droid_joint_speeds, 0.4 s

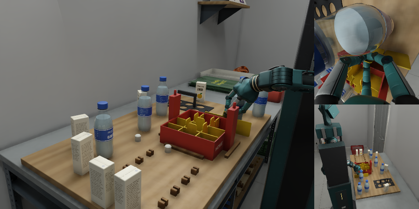R joints 72 -25 118 -58 -52 -98, 69 -303 100, -7 -49 -87, 60 67 -43, 0, tips 0 -6 151, 6 3 151, -9 5 152. Torso joints 800. Base. Camera 1001 -157 434, -85 -42 -32, -45 89 3

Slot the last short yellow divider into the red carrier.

[-0.03, 0.03, 0.31, 0.18, -0.22, -0.31, 0.71, 0.000, 0.006, -0.008, -0.006, -0.005, -0.010, 0.006, -0.005, -0.011, 0.000, 0.000, 0.000, 0.000]
